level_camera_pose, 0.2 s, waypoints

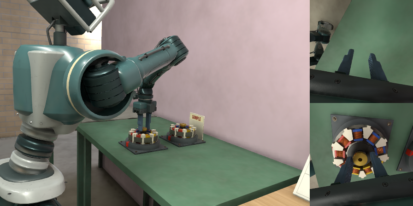R -35 296 1127, 0 100 2, 64 -1 77, 39. L -249 255 1325, 0 100 0, 57 0 82, 35. Base. Camera 1206, 1 16 99, 100 -5 0
R491574532500600502564499577039 L438564581500600500557500582035 B500500500

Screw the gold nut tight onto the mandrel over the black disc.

R491574532499600502524499597039
